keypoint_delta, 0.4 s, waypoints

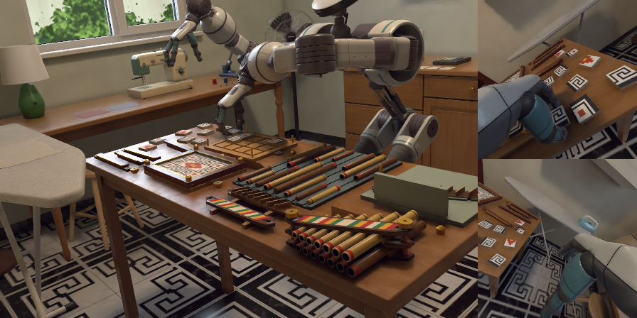R -258 202 2101, 0 100 0, -83 0 -56, 119, tips 21 -14 152, 30 130 154, 6 130 155. L -72 445 1760, 0 100 1, 79 0 62, 49, tips 21 -22 154, 30 -91 154, 6 -92 154. Base. Camera 1265, -3 31 95, 99 10 0

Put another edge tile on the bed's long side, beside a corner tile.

R500500500 L500497500485501488513500510t501488498i500508499m500504499 B500500500
